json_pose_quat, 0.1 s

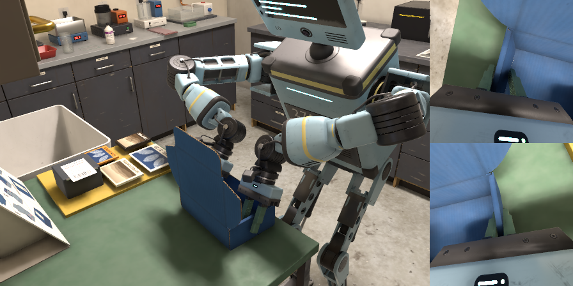R 536 -110 881, 63 -5 -77, -8 -100 0, 9. L 549 113 889, 51 9 -85, -2 -99 -12, 31. Base. Camera 1094 653 1562, -56 -68 -48, -75 66 -5
{"right": {"position": [0.536, -0.110, 0.881], "rotation": [0.015, 0.940, -0.038, 0.338], "gripper": 0.009}, "left": {"position": [0.549, 0.113, 0.889], "rotation": [0.054, -0.962, 0.026, -0.266], "gripper": 0.031}, "base": [0.000, 0.000, 0.000]}

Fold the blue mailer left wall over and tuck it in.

{"right": {"position": [0.537, -0.110, 0.879], "rotation": [0.015, 0.939, -0.037, 0.340], "gripper": 0.000}, "left": {"position": [0.548, 0.119, 0.880], "rotation": [0.035, -0.965, 0.030, -0.258], "gripper": 0.022}}
